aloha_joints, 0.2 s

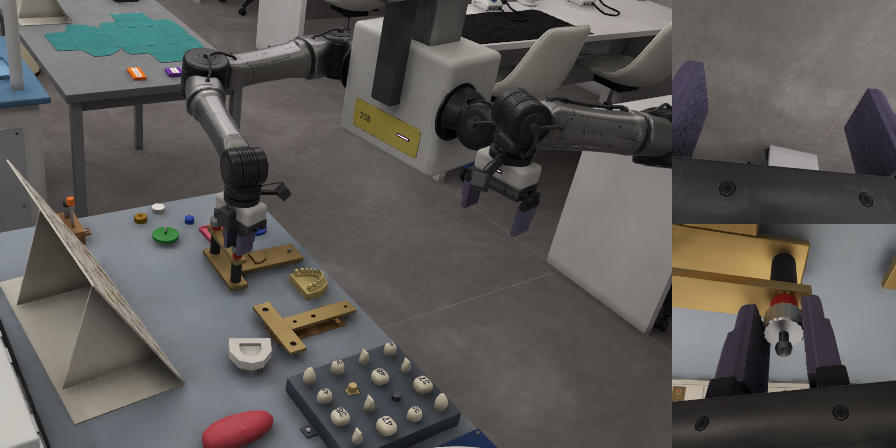R joints 90 8 -99 83 -89 81 68, 529 45 107, 0 0 -100, -12 99 0, 25. L joints 18 109 0 117 115 -98 26, 333 474 346, 0 0 -100, 0 -100 0, 94. Torso joints 341. Base. Camera 1318 1039 948, -63 -58 -52, -73 67 13
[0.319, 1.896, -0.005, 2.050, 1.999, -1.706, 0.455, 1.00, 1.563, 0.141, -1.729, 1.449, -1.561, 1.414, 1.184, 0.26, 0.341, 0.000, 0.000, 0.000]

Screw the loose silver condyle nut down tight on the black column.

[0.326, 1.888, -0.018, 2.056, 1.990, -1.702, 0.458, 1.00, 1.566, 0.139, -1.746, 1.445, -1.551, 1.395, 1.660, 0.00, 0.346, 0.000, 0.000, 0.000]
